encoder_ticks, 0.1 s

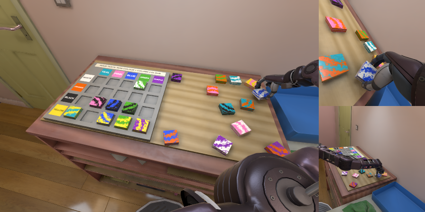R joints 93 110 -103 69 111 -46 -31, 264 -674 932, 0 0 -100, 95 -32 1, 47, tips 13 10 104, 20 69 105, 5 69 105, -9 34 52, -17 33 47. Torso joints 655. Base. Head -31 50. Camera 116 -44 1373, 56 -33 -76, -52 -86 0
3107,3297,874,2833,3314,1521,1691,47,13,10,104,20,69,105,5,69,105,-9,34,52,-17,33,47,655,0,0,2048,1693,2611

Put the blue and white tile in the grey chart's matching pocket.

3074,3298,938,2921,3263,1502,1759,32,14,28,102,19,59,105,5,59,103,-9,34,50,-17,33,45,655,0,0,2048,1693,2611
